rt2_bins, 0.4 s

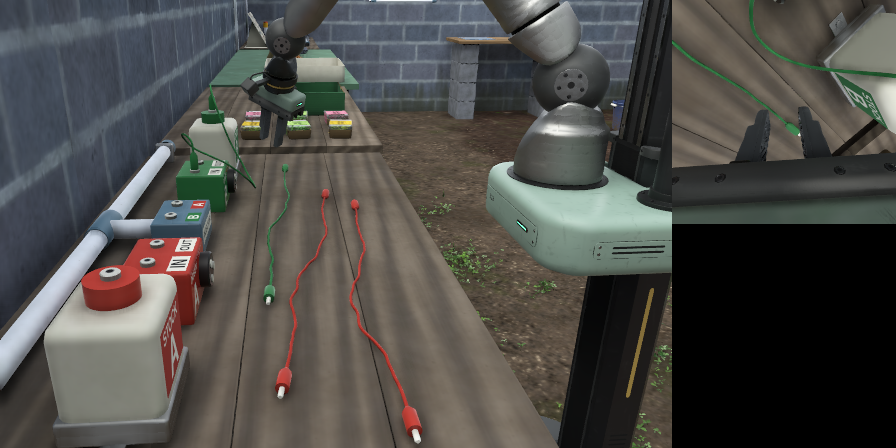R 533 -322 111, 16 -32 -93, 77 -55 32, 28. Base. Camera 507 926 397, -9 -93 -37, -100 9 0

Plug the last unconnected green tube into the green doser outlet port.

0 118 94 118 98 165 160 190 128 128 128
